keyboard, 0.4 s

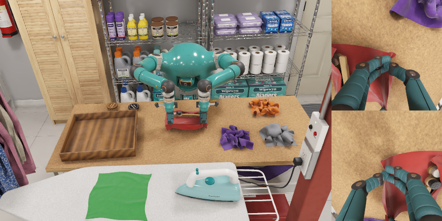R -31 1041 1338, -1 100 -4, 6 4 100, 0, tips 0 -4 143, 12 4 145, -12 5 145. L 162 1043 1331, 0 100 -5, -4 -5 -100, 0, tips 0 0 142, 12 0 144, -12 -1 144. Base. Camera 1102, -3 58 81, 100 5 0

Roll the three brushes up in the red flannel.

R> f25 s12 i3 L> d1 f22 s10 i3
